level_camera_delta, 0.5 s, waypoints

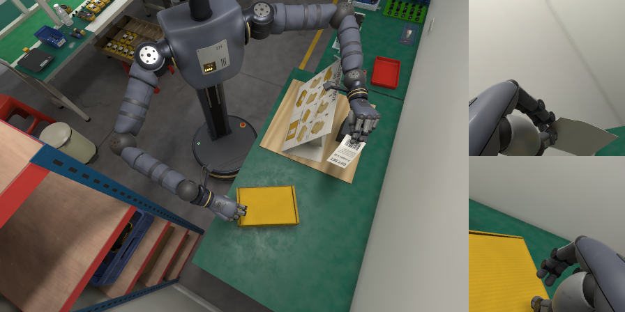R -29 863 168, 44 90 4, 78 -36 -52, 21, tips 15 25 125, 24 63 126, 7 59 126, -10 41 66, -21 39 60. L 362 675 352, -10 64 -76, -6 76 64, 0, tips 15 -41 123, 23 -50 125, 6 -51 124, -10 -43 56, -22 -42 51. Base. Camera 1815, -5 91 41, 100 6 0

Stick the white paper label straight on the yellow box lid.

R500501500500500500479t500511499i500488499m500491499r500500500l501500499 L400523436499479495500t502484494i497510495m499510494r500500500l500500500 B500500500
